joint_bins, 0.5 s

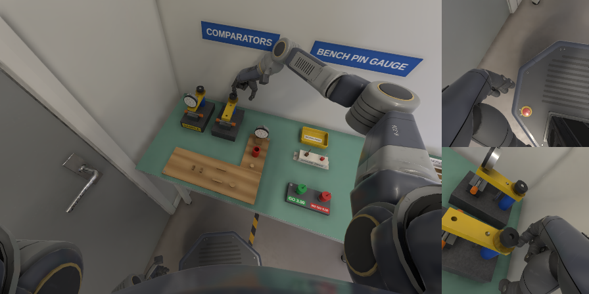R joints 25 80 -90 42 111 -56 -51, 671 -140 994, 1 0 -100, 53 85 0, 34, tips 14 15 124, 12 86 125, 6 44 74, -10 40 66, -21 39 59. L joints -6 -40 15 69 36 -33 9, 38 212 596, -38 -56 -74, -59 -47 66, 96, tips 15 12 123, 21 -106 124, 4 -106 125, -13 -107 122, -28 -104 102. Torso joints 666. Base. Head -4 58. Camera 104 -4 1513, 53 -4 -85, -7 -100 0

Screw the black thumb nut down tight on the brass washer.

128 129 120 149 122 140 150 75 128 128 128 129 126 128 128 128 128 128 128 128 128 128 128 128 129 128 129 126 127 129 255 128 128 128 128 128 128 128 128 128 128 128 128 128 128 128 128 128 128 128 128 128
